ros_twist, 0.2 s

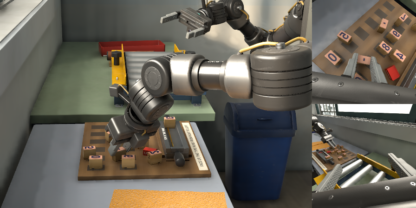R 515 -301 219, 67 73 -13, 73 -62 30, 110. L 640 268 28, 37 -49 -79, -80 -61 0, 29. Base. Camera 515 1311 512, 4 -94 -33, -100 -5 2

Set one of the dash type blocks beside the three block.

right_twist: {linear: {x: 0.000, y: 0.000, z: 0.000}, angular: {x: 0.00, y: 0.00, z: 0.00}}
right_gripper: {position: 0.110}
left_twist: {linear: {x: -0.006, y: 0.002, z: 0.029}, angular: {x: 0.00, y: 0.00, z: 0.00}}
left_gripper: {position: 0.019}
cmd_vel: {linear: {x: 0.000, y: 0.000}, angular: {z: 0.00}}
